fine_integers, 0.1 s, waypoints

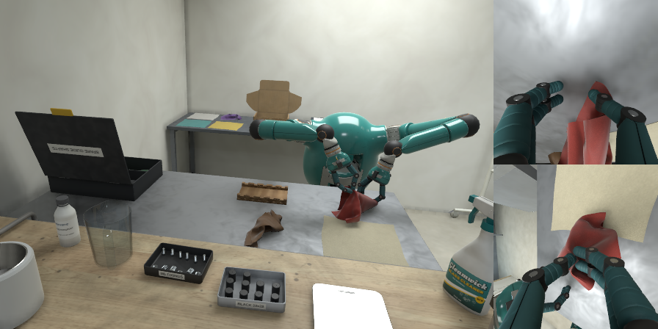R 536 -23 113, 21 50 -84, 13 -86 -49, 0, tips 0 -8 145, 12 5 147, -12 6 145. L 421 73 21, 9 -30 -95, 74 66 -13, 37, tips 0 28 146, 12 -26 146, -12 -26 147. Base. Camera 1698 -242 621, -92 -15 -36, -17 98 3
53612,-2331,11255,-25973,-990,-3265,0,0,-768,14492,1151,452,14654,-1151,649,14528,42139,7264,2128,11613,26739,-3493,3699,0,2763,14553,1151,-2643,14643,-1152,-2650,14656,0,0,0

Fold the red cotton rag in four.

52625,-2192,11282,-25988,-997,-3208,0,0,-265,14217,1151,-87,14421,-1151,443,14461,40660,7721,1826,11481,26977,-3512,3795,0,2851,14599,1151,-2667,14616,-1151,-2686,14629,-4,24,0
